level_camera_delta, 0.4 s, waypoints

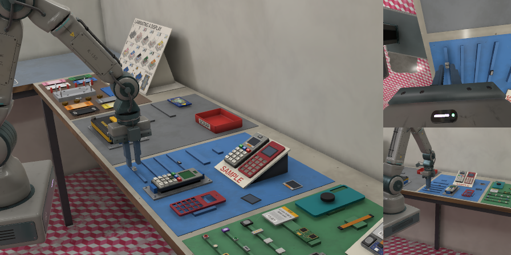R -209 596 1300, 0 100 0, 89 0 45, 16. Base. Camera 631, -3 36 93, 100 7 0

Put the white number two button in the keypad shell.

R501510500500499500500
